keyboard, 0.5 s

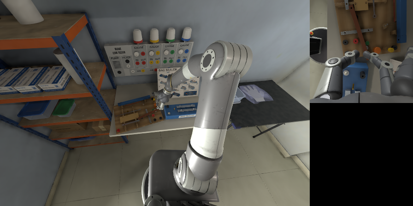R 27 717 531, -34 94 -2, -16 -4 99, 9, tips 0 -17 176, 30 125 157, 0 15 178, -30 124 157. Base. Camera 1683, 0 79 61, 100 0 0

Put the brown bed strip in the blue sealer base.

> z86 thumb 0 -50 6 index 0 -1 1 middle 0 53 5
